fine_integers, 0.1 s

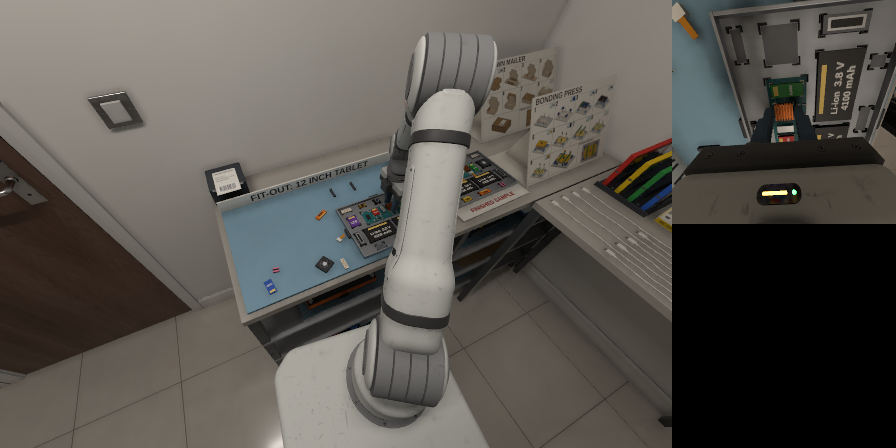R 527 -227 34, 0 0 -100, -99 -13 0, 30. Base. Head -17 52. Camera -3 128 697, 59 -18 -78, -29 -96 0
52727,-22653,3415,-23615,20709,25,2995,0,0,0,-2987,8991

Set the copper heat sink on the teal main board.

52243,-21874,5392,-23602,20698,-7,4194,5,0,0,-2990,8989
